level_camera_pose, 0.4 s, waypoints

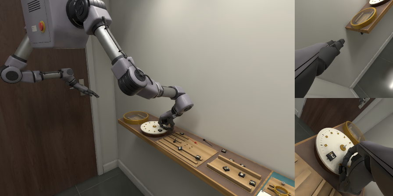R 113 442 875, 5 99 14, -72 -6 69, 7, tips 15 30 109, 22 61 110, 5 43 74, -11 40 66, -27 38 60. L -482 358 1183, 0 100 0, -95 1 -32, 29, tips 56 -104 75, 30 -143 96, 5 -153 102, -20 -145 97, -44 -123 85. Base. Camera 466, 0 28 96, 100 0 0
R528611469505599514428494569007t500500500i500500500m500500500r500500500l500500500 L380589546500600500405501468029t500500500i500500500m500500500r500500500l500500500 B500500500

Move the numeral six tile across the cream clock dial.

R528611469505599514428494569000t501504497i499494496m500500497r500500497l500500498 L380589546500600500405500468029
